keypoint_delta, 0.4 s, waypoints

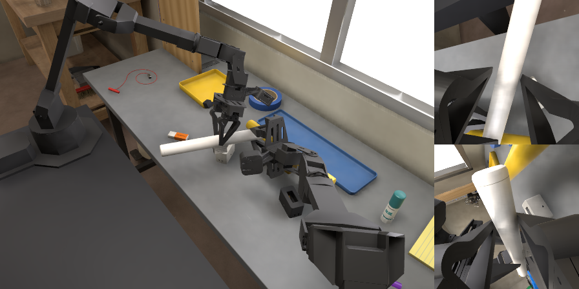R 86 565 649, -49 30 82, 8 95 -30, 29. L 3 559 630, -18 89 -42, -25 37 90, 42. Camera 677, -1 68 74, 100 1 0

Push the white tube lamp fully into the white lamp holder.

R500500500501509497499490503 L500500500505492479494509520
